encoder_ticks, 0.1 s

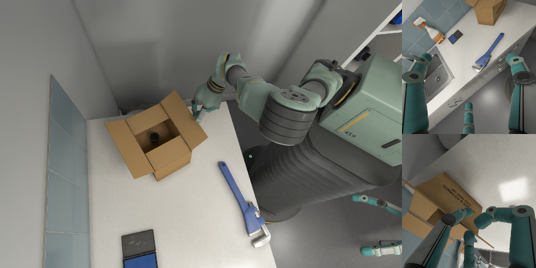R joints 118 6 102 136 79 79 -68, 280 -515 167, 29 -18 -94, 20 97 -13, 9, tips 0 0 146, 16 9 109, -16 10 108. L joints 83 39 -47 137 -125 96 -83, 405 37 337, 38 -66 -65, -87 -49 0, 142, tips 0 82 147, 71 -41 147, -71 -41 147. Torso joints 446. Camera 664 -339 909, -40 -15 -91, -54 84 10
3395,2113,3214,3601,2947,2942,1275,9,0,0,146,16,9,109,-16,10,108,2988,2492,1516,3612,631,3145,1108,142,0,82,147,71,-41,147,-71,-41,147,446

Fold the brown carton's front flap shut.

3395,2097,3205,3567,2924,2942,1328,9,0,-1,147,16,9,109,-16,10,108,2989,2492,1517,3613,632,3145,1110,142,0,82,147,71,-41,147,-71,-41,147,446
